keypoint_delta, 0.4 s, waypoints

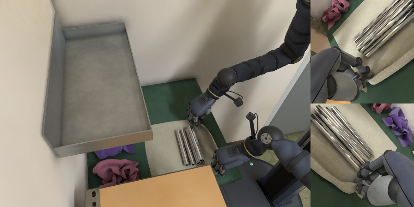R 176 800 572, 0 100 0, -89 0 -46, 0, tips 15 48 121, 23 55 125, 3 55 124, -12 52 121, -28 54 109. L 237 798 380, 0 100 -1, 100 0 6, 0, tips 17 -54 118, 28 -55 125, 4 -52 123, -12 -51 122, -28 -53 110. Camera 818, 0 76 64, 100 1 0

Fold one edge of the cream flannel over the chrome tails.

R495485501503500500503501500t505524487i496483493m501493497r500500500l500500500 L491482497501499501501500500t502484490i491518492m501505498r500502500l500502499
